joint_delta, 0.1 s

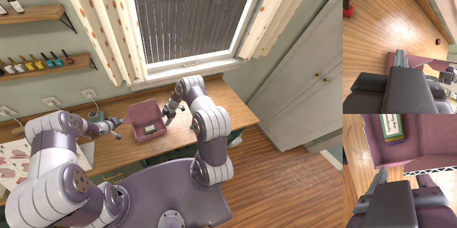R joints 3 36 43 71 36 39 -127, 476 -123 75, -3 38 -92, 100 8 0, 70. L joints 11 12 67 78 108 35 -98, 514 155 136, 58 -45 -68, 5 -81 58, 0. Torso joints 809. Base. Camera 9 -21 815, 55 -18 -81, -31 -95 0

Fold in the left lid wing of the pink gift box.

R495508502497498490504501 L491448543531535504466500 B500500500
